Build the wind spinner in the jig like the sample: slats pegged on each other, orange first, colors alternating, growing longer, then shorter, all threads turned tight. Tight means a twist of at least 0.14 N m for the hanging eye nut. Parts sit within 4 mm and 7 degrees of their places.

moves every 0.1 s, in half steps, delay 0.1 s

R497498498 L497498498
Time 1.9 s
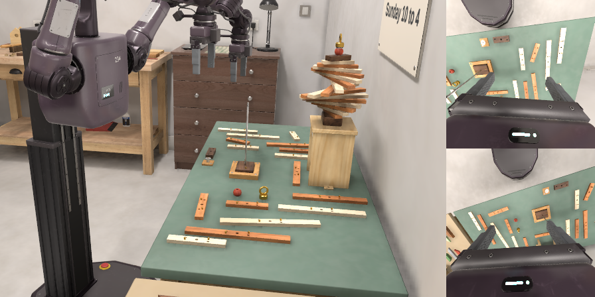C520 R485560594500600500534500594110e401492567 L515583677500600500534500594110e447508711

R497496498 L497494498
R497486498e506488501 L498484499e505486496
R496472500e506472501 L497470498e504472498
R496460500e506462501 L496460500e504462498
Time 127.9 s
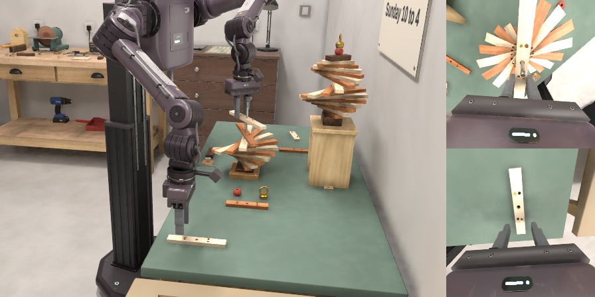C520 R474643503500600500486500401044e429532548 L516609625500600501411500454023e533507690

L498522503
L498512503
L498510503
L500508504500500500521
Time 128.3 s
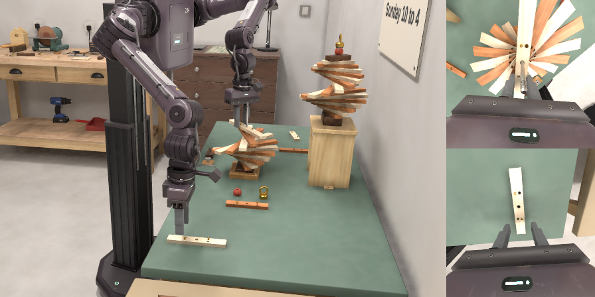C520 R474643503500600500486500401044e429532548 L516614626500600501411500454023e533508689

L501506503
hold
hold
hold
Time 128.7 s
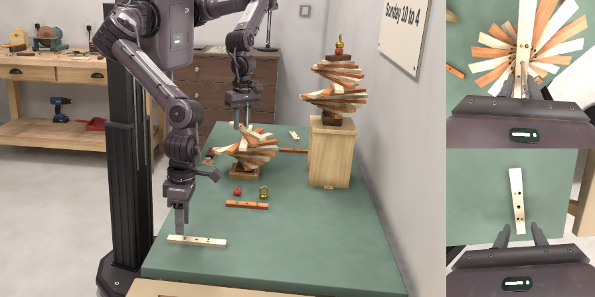C520 R474643503500600500486500401044e429532548 L516616626500600501411500454043e533509688

hold
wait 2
L502480508
L507462516500496500500
L522464538500486500500
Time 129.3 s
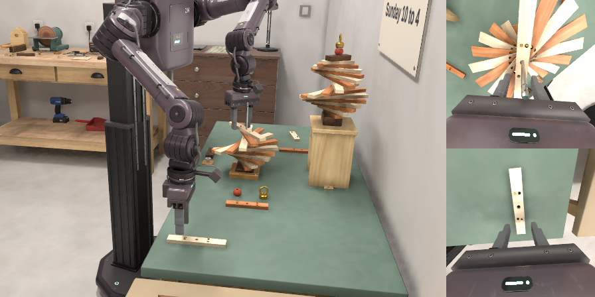C520 R474644503500600500486500401044e429532548 L516613626500600501412500453044e533507690

L539480564500478500500
L552498581500472500500
L561514586500468500500
L565524584500466500500
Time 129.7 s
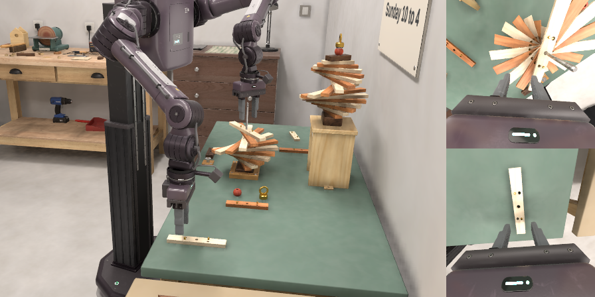C520 R474643503500600500486500401044e429532548 L526610640500600501421500438044e540506707

L568530579500464500500e520516569
L570538571500464500500e514518559
L571544562500462500500
L571548553500462500500
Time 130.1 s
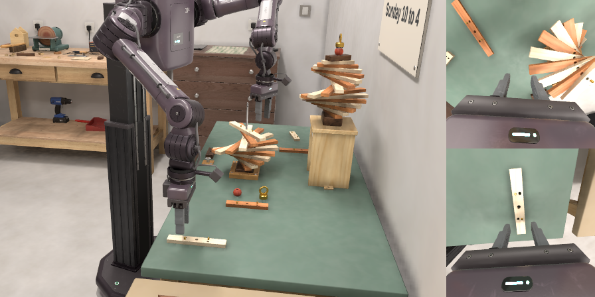C520 R474643503500600500486500401044e429532548 L539617655500600500438500421044e543509719

L572552547499464497500
L571558541499464497500
L570558536500462500500
L565558531500466500500
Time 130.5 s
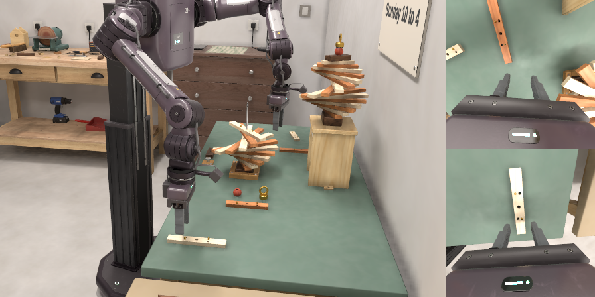C520 R474643503500600500486500401044e429532548 L557631666500600500467500406044e545520727

L558554527500472500500
Re509504501 L544546521498480499500e502546497
L529534514499488497500e502542497
L514518508e500522493
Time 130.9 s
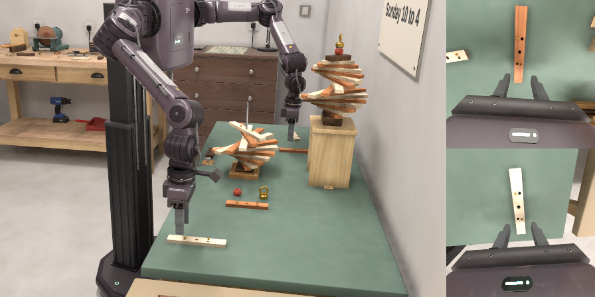C520 R475643503500600500486500401044e429533548 L568641671499600500485500401044e545527727

hold
L499496502
L498498503500500500500
L498502503
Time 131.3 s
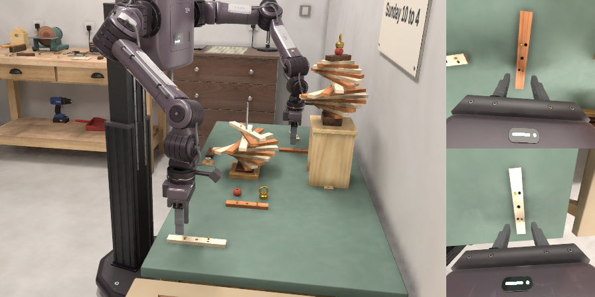C520 R474643503500600500486500401044e429533548 L570643672500600500487500401044e545529727

L498514503
L499528502
L499534502
L499534502
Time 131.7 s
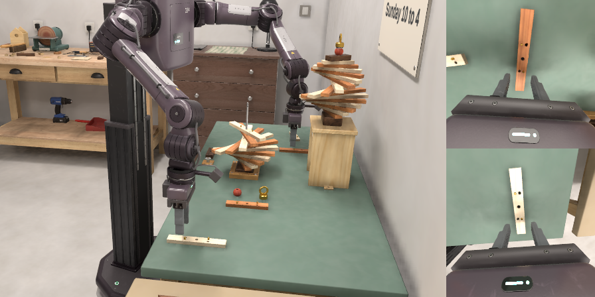C520 R474643503500600500486500401044e429533548 L570648672500600501487501401044e545532725

L498526503
L496514502
L499504502
L499500502
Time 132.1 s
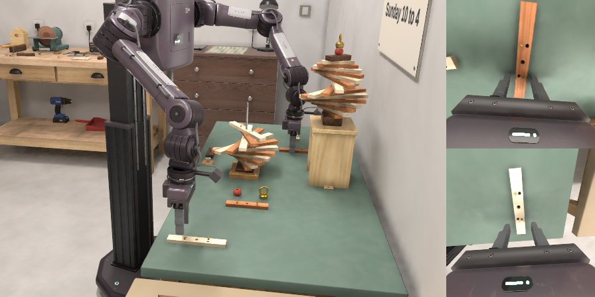C520 R474643503500600500486500401044e429533548 L570653672500600501487501401044e545535724

hold
L499500502500500500460
L499498502500500500460
L498498503500500500460
hold
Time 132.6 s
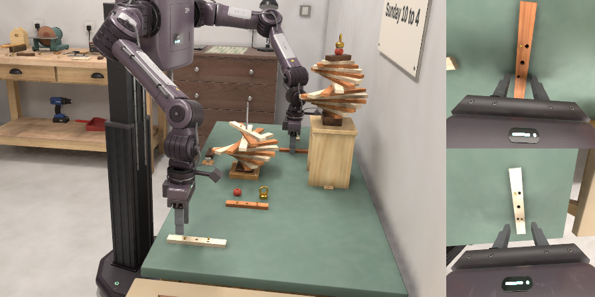C520 R474643503500600500486500401044e429533548 L570653672500600501487501401040e545535724

L498498503500500500467
hold
L499496502
L496480500498502499500
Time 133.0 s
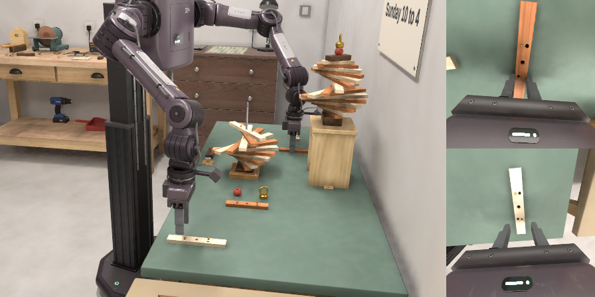C520 R474643503500600500486500401044e429533548 L570653672500600501487501401023e545535724

L491458495498504499500
L479438485500506500500
L462428473502510501500
L449426461500516500500
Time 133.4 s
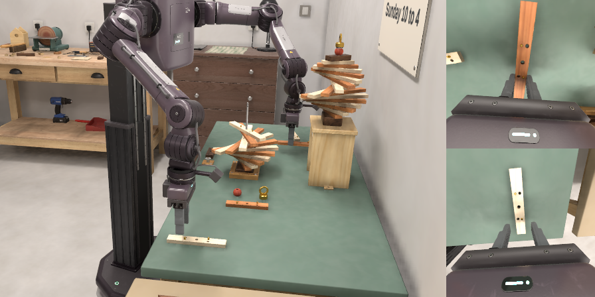C520 R474643503500600500486500401044e429533548 L565641668500600500482500402023e545528726

L439426453500520500500e498456476
L438426452502520501500
L439426453502520501500
L439426453499520502500
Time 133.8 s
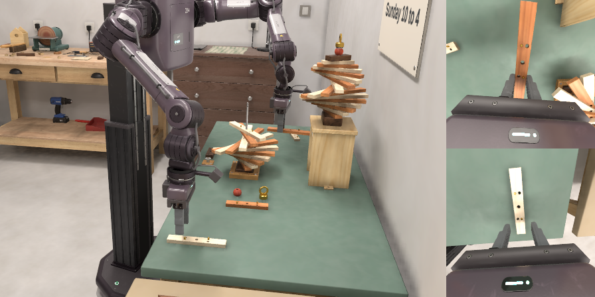C520 R474644503500600500486500401044e429533548 L552624657501600501467501406023e545518721

L438426452499520502500
L438426452500518500500
L436428451500520500500
L434432450500520500500e481460450
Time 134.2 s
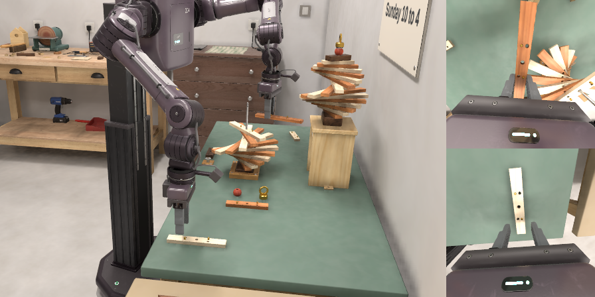C520 R474643503500600500486500401044e429533548 L539608645500600500453500412023e542510714

L432432449500520500500e475456447
L433432448500520500500e468446444
L435436449500520500500e463448444
L438444452499522502500e466464448
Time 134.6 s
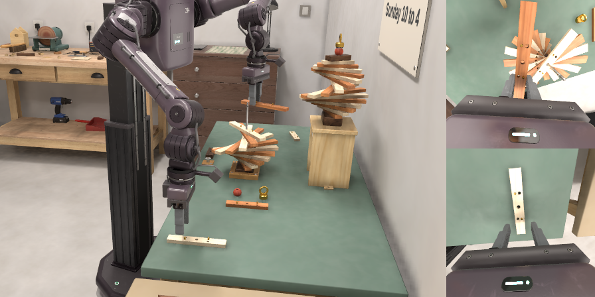C520 R474643503500600500486500401044e429533548 L526595634501600501441501419023e538502705

L442456457499520502500e469478454
L455480467499514502500
L467498476500510500500
L483504490500506500500
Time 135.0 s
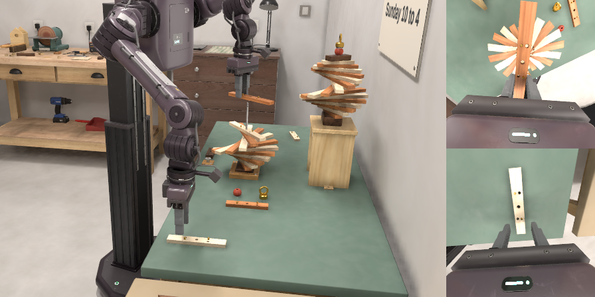C520 R474643503500600500486500401044e429533548 L515588625500600500431500427023e531496695

L493502500
hold
hold
R497512505 L498502503
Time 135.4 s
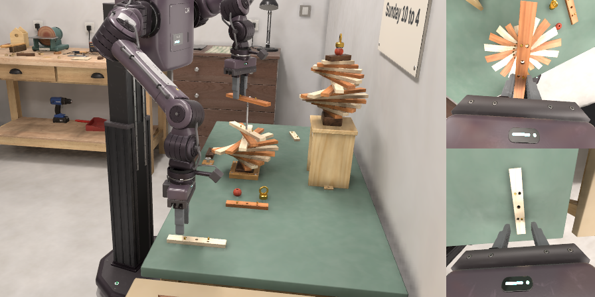C520 R474643503500600500486500401044e429533548 L513589624500600500430500429023e530496693

R497528505 L498506503
R499534506 L500510504
R500532504 L500514504
R500522504 L500530504
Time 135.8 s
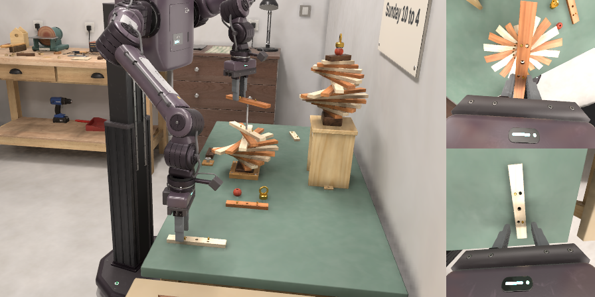C520 R474651504500600500486500401044e432536548 L513591624500600501430500428023e531497693

R498512503500500500460 L498548503
R498504503500500500460 L498562503
R499498502498500499460 L498566503
L499558502
